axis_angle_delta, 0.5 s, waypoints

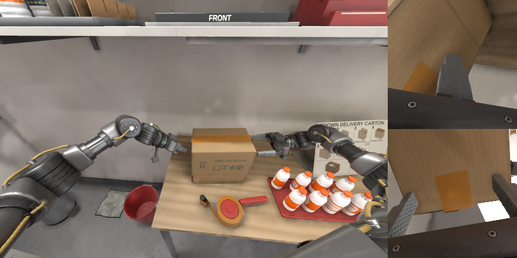R 487 -452 204, 33 93 -17, -94 34 0, 100. L 584 -115 175, 4 -71 -71, 89 35 -30, 0. Base. Head -17 38. Camera 133 -26 661, 76 -23 -61, -30 -96 0

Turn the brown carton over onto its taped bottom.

right position: 0.7 2.0 -5.0; rotation: 0.01 0.01 1.00 1.0
left position: -0.6 -2.4 -2.3
base: 0.0 0.0 0.0
